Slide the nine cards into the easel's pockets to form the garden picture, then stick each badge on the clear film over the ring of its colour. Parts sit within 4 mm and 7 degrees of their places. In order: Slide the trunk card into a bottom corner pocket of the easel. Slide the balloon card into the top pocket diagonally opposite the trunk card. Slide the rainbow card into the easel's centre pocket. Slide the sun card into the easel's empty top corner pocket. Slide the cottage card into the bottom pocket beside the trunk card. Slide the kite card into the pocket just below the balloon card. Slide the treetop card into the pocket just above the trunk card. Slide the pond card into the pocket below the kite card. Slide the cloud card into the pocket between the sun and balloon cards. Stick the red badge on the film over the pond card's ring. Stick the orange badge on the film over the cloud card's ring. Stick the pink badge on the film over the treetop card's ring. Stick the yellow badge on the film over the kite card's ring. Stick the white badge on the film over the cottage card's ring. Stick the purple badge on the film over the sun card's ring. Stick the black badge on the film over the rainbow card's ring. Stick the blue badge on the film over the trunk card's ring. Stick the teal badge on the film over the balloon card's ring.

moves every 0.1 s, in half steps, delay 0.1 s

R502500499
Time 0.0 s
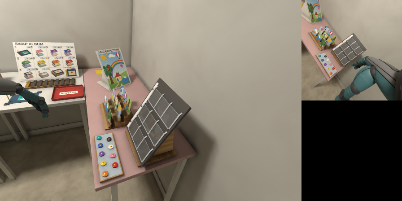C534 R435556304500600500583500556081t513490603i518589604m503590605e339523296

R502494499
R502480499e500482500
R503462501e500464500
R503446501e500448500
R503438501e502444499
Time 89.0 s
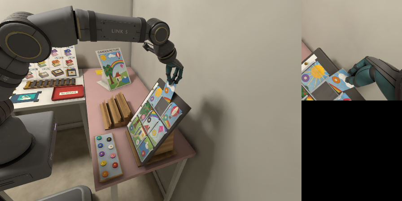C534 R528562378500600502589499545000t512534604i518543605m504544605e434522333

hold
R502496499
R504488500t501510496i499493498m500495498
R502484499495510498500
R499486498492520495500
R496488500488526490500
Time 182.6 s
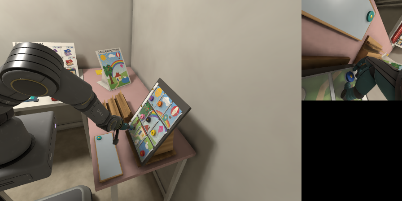C534 R490637384581546536442550564023t513515590i513564591m506536562e445534316

R485490493t500507499i501491498m500500497
R472486487496500508500t501507499i501492498
R457486482492500520500t500499501i499503501m500500502
R447494477486500533500
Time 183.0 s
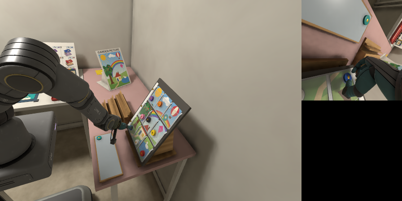C534 R485635382579550536440549564013t514521590i515556590m506536560e443531314

R445502473483500540500t500496501
R454504472483500540500
R461500476482502539500
R459500481483500540500
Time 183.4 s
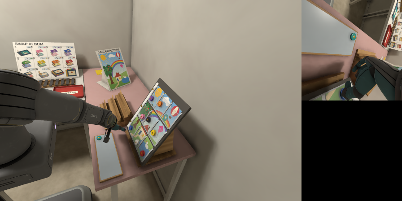C534 R476636377565570529430541559019t514517591i514562591m506537562e443543293

R452504486484500542500
R449502489484500542500
R450498491484500542500
R449496493482500543500
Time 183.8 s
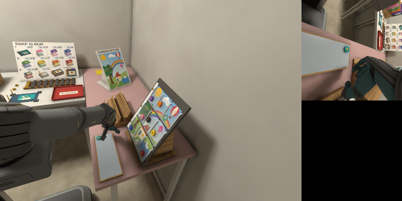C534 R467637375546586521422528556019t514517591i514562591m506537562e444550289

R449496493482500543500
R449498493482500543500
R447502496482500543500
R450514497482500543500
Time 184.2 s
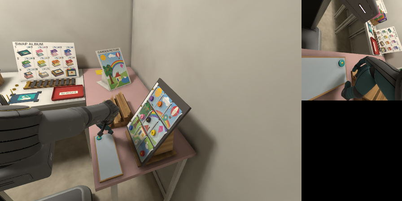C534 R458637373523597511417514553019t514517591i514562591m506537562e446552291

R452530498482500543500
R465544498486500537500
R477550500490500525500e523550523
R489542500495500515500
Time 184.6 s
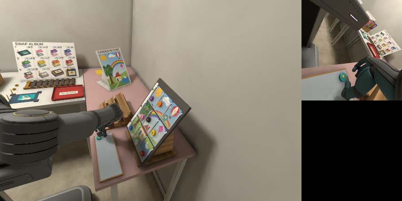C534 R450644373502600502415500553019t514517591i514562591m506537562e451559296

R496526500
R499510498499500503500
hold
hold
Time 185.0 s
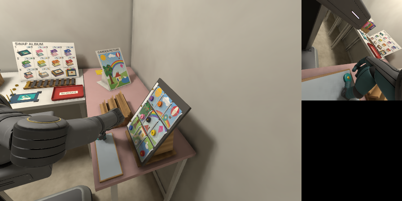C534 R449647373499600501415499553019t514517591i514562591m506537562e452562297

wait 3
R503512501t501505500i501495500
R503522501500498500500
R503522501
Ri500498501
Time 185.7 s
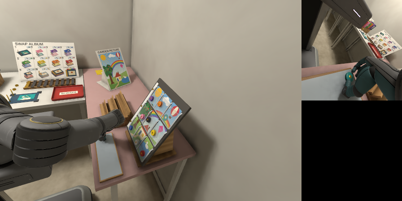C534 R450650373499600501415498552013t515521591i515557591m506537562e452564298

Rt499497500i499500500
Rt499499499i500498499m500500499
Rt500503499i501495498m500500497
Rt500507498i501492497
Rm500500497
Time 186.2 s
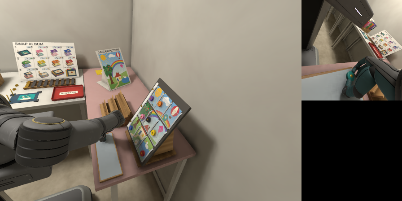C534 R450650373499600501415499552011t514522590i515555590m506537560e452564298

Rt500507498i501493498m500500497
hold
R500498500t500506498m500500497
R501488502t500504498i501494498
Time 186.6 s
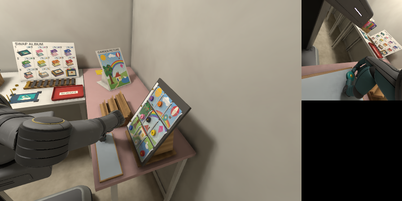C534 R450650373499600501415499552011t514523590i515555591m506537557e452564298

R500480500t501503499i501495499m500500497
R500480500t500501499i500497499
Ri500498499m500501500
hold
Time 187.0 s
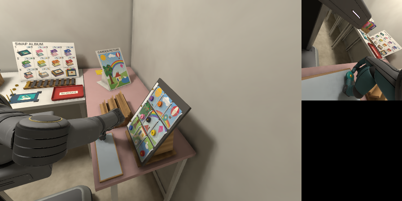C534 R450647373499600501415499552011t514523590i514555592m506537554e452562297

Rt499500499m500500503
Ri500499500
Rt500499500m500499503
R506492498501500497500t500501500i500497499
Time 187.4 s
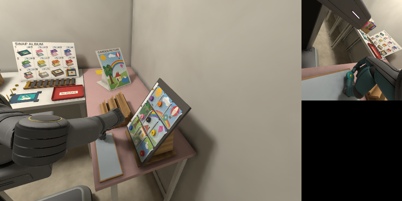C534 R450647373499600501415499552011t514522590i514555592m506537557e452562297

R518478496502500495500m499500500
R537460491505500490500t500502499
R558444483508500482500t501503499i501497499m500501498
R577434478513500472500t500502499m500500499
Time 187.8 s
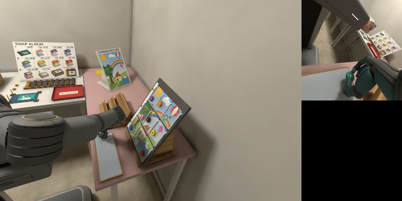C534 R455642372504600503415502552011t514522590i515555591m505537557e450559295

R591428475515500465500t500501499
R597426473517500460500i500498500m500500502
R597426475518500457500e463474458
R595428476518500457500t499500500m500500502
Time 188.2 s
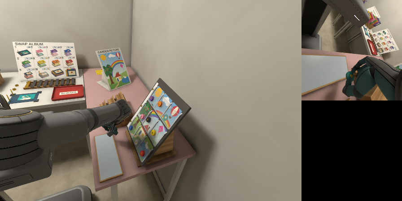C534 R471629368526596513417515553011t514522590i515555592m505537558e444553288

R594430476518500457500i500498499m500500502
R592430477518500457500
R592432477518500457500m500500502
R592430479518502457500t501500500
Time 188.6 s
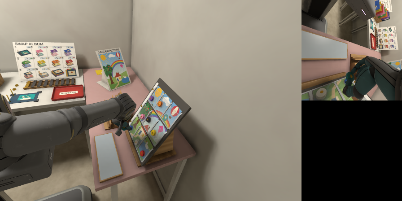C534 R488617364549584523422530555011t514522591i514555592m505537560e439550282

R592432479518502457500
R595430480518502457500
R599428481518500457500
R601430484516500458500
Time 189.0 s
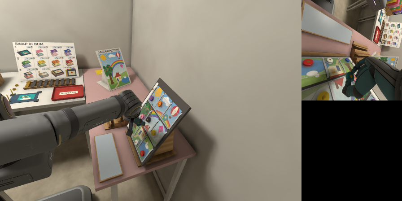C534 R504605361567567531431542560011t515522591i514555592m505537561e436551279

R601434486515500460500
R590448490514500467500
R578464497511500477500m500500501
R558482502507500485500t499500500
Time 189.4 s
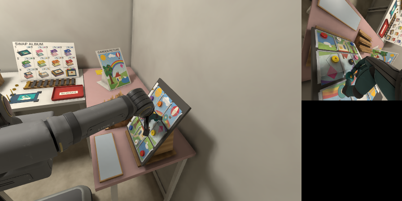C534 R521594360579550536440549563011t515522591i514555592m505537561e439555280

R540494504
R525504506
R517506506
R510506505
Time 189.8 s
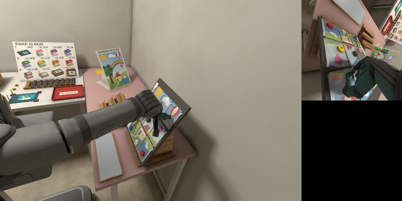C534 R527594361581546537442550564012t514521591i515555592m505537561e441557282

hold
Rt500501500
Rt500502500m500500499
Ri500498499m500500498
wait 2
Rm500500499
R503504503500500500500i500498500
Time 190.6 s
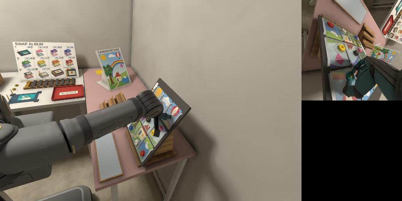C534 R527594361581546537442550564011t514522590i515555591m505537559e442557283

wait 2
Rt500501500
hold
Rt501500500i500499500
Rt500499500i500501500
Rt500498500i500502500
Rt500497500i500503500
Rt499497500i499503500
Rt499495501i499505501
Rt499495501i499505501
Rt499495501i499505501
Rt500496501i499504501
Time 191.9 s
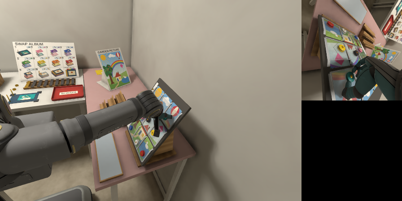C534 R527594361581546537442550564018t513517590i514559591m505537559e442557283

Ri499504501
R500500500t501500501m500500504
R496498500t501501500i500499500m500500503
R490494495t501504499i501495499m500500501e492502490
R480488492t500507499i501491498m500500497
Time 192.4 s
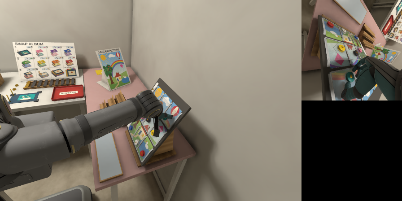C534 R526594361581546537442550564021t513516590i514562591m505536562e441557282

R459480487499500503500t500501500i500501500m500500501
R439476484496500508500i499504501
R413472483495500515500t500497501
R396470485492500520500
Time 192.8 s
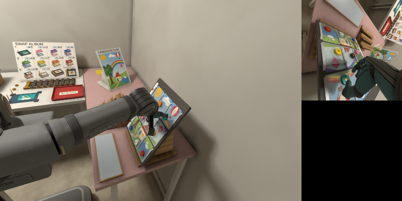C534 R519591358580548536441550564017t513518590i514561591m505536562e435553277

R388470484490500525500
R392470484490500525500
R409474484490500521500
R429478488493498515500
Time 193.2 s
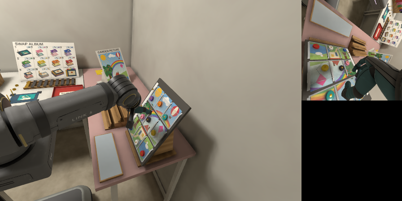C534 R500586355573560533436545562019t513517591i514562591m505536563e425545273

R457488492
R480494497
hold
R500498500501500502500
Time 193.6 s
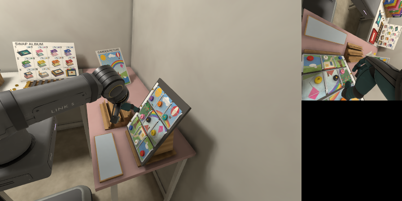C534 R493584354570564532433544560019t513517591i514562591m505537563e422544272

hold
hold
hold
hold
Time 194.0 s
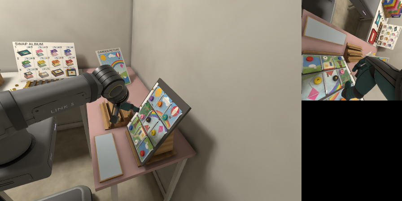C534 R493584354570564532433543560019t513517591i514562591m505537563e422544272

hold
hold
hold
hold
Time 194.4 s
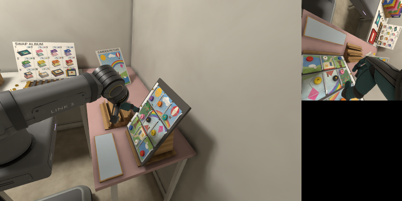C534 R493584354570564532433543560019t513517591i514562591m505537563e422544272

hold
hold
hold
hold
hold
hold
R501500502
done
